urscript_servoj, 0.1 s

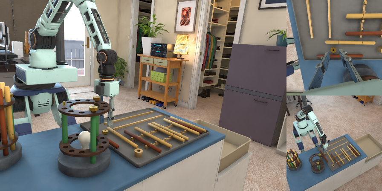R joints -11 42 5 108 -7 29 94, 485 116 777, 1 0 -100, 96 27 1, 39. Torso joints 327. Base. Camera 1232 -363 1131, -71 66 -25, 67 74 7
servoj([-0.1851, 0.7389, 0.0809, 1.8930, -0.1167, 0.5088, 1.6461])
rq_move(182)
set_torso([0.327])
set_base([0.000, 0.000, 0.0000])

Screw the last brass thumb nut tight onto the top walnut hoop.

servoj([-0.1906, 0.7737, 0.0740, 1.8874, -0.1175, 0.4798, 1.6471])
